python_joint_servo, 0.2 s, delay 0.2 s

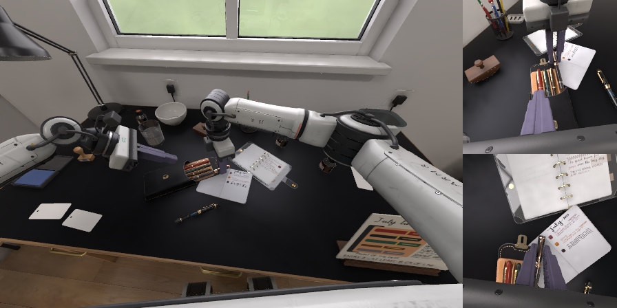R joints 78 7 -83 74 -103 92 137, 492 6 22, 0 -1 -100, -95 -32 1, 13. L joints 55 63 -60 104 -76 55 -43, 497 172 82, 23 -67 -70, -95 -33 0, 0. Torso joints 266. Base. Camera 149 -5 483, 67 -4 -74, -7 -100 0
right.servo_j([1.359, 0.115, -1.454, 1.288, -1.804, 1.612, 2.398])
right.gripper.move(0.013)
left.servo_j([0.960, 1.098, -1.045, 1.814, -1.327, 0.967, -0.754])
left.gripper.move(0.000)
torso.move(0.266)
base.move(0.000, 0.000, 0.000)

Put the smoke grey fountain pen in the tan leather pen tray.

right.servo_j([1.350, 0.079, -1.461, 1.275, -1.814, 1.599, 2.420])
right.gripper.move(0.028)
left.servo_j([0.960, 1.098, -1.045, 1.813, -1.326, 0.968, -0.755])
